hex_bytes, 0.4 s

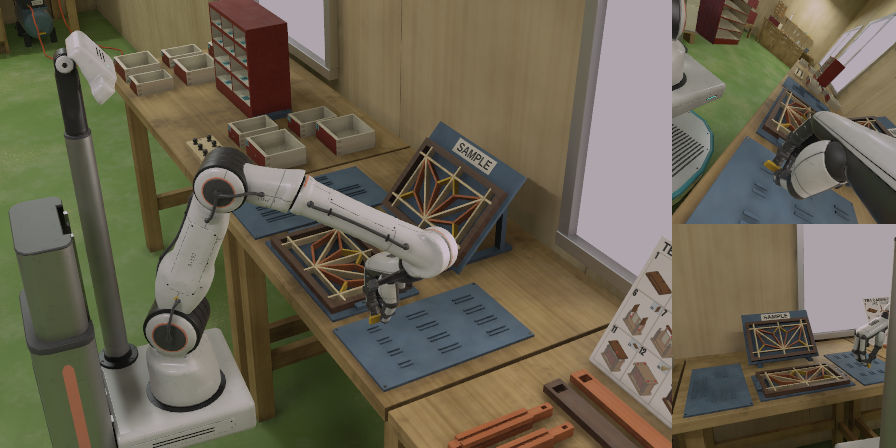R 75 1176 1590, -3 99 10, -42 -11 90, 0, tips 21 56 176, 33 78 178, 7 77 178, -14 59 80, -31 59 73. Base. Camera 1233, -1 51 86, 100 2 0

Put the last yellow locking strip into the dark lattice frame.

851D85821824741A98FFF8008008008008008008008008007FF8148027FA80C7F6800800800
